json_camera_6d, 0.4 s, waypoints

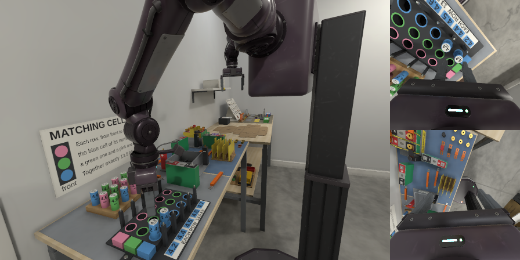R 230 -253 1080, 6 97 22, 100 -5 -4, 110. L -117 203 470, 5 97 22, 23 20 -95, 35. Base. Camera 407, -5 -97 -22
{"right": {"position": [0.230, -0.253, 1.080], "rotation": [0.024, -0.220, 0.975, 0.998, -0.052, -0.036], "gripper": 0.110}, "left": {"position": [-0.117, 0.203, 0.470], "rotation": [0.971, -0.103, 0.217, 0.234, 0.202, -0.951], "gripper": 0.035}, "base": [0.000, 0.000, 0.000]}

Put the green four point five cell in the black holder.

{"right": {"position": [0.229, -0.253, 1.081], "rotation": [0.024, -0.220, 0.975, 0.998, -0.052, -0.036], "gripper": 0.110}, "left": {"position": [-0.148, 0.182, 0.538], "rotation": [0.779, -0.214, 0.589, 0.621, 0.139, -0.771], "gripper": 0.035}, "base": [0.000, 0.000, 0.000]}
